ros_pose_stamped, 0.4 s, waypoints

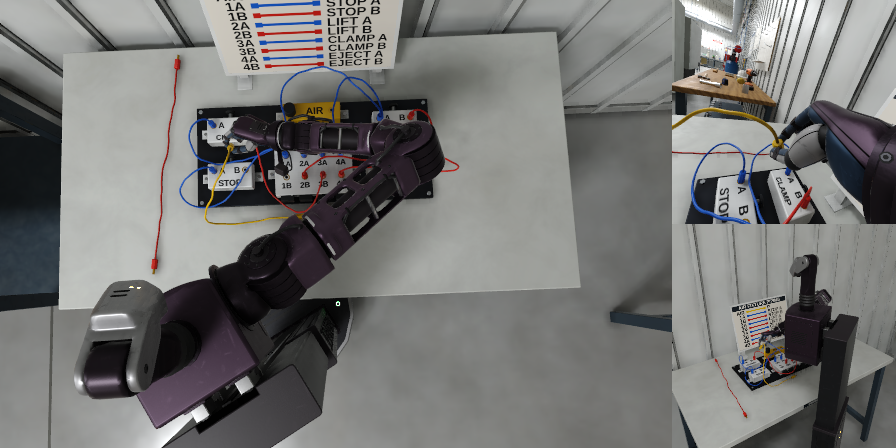R 383 -200 1055, 16 62 -77, 83 34 44, 2, tips 14 29 104, 14 50 105, 5 38 53, -8 36 47, -18 35 43. Base. Camera 9 -248 2113, 9 -5 -99, -54 -84 -1
pose: {position: {x: 0.3831, y: -0.1995, z: 1.0550}, orientation: {x: -0.474, y: -0.813, z: -0.326, w: 0.092}}
gripper: {position: 0.0019}
thumb: {thumb_x: 0.0143, thumb_y: 0.0291, thumb_z: 0.1039}
index: {index_x: 0.0140, index_y: 0.0496, index_z: 0.1051}
middle: {middle_x: 0.0054, middle_y: 0.0376, middle_z: 0.0528}
ring: {ring_x: -0.0085, ring_y: 0.0361, ring_z: 0.0471}
little: {little_x: -0.0183, little_y: 0.0353, little_z: 0.0429}
base: {forward: 0.0000, left: 0.0000, turn_left: 0.000}

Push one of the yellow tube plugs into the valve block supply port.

pose: {position: {x: 0.3608, y: -0.3181, z: 1.0520}, orientation: {x: -0.656, y: -0.663, z: -0.303, w: 0.195}}
gripper: {position: 0.0000}
thumb: {thumb_x: 0.0179, thumb_y: 0.0522, thumb_z: 0.0938}
index: {index_x: 0.0176, index_y: 0.0276, index_z: 0.0949}
middle: {middle_x: 0.0054, middle_y: 0.0377, middle_z: 0.0527}
ring: {ring_x: -0.0086, ring_y: 0.0363, ring_z: 0.0470}
little: {little_x: -0.0178, little_y: 0.0346, little_z: 0.0431}
base: {forward: 0.0000, left: -0.0001, turn_left: 0.000}
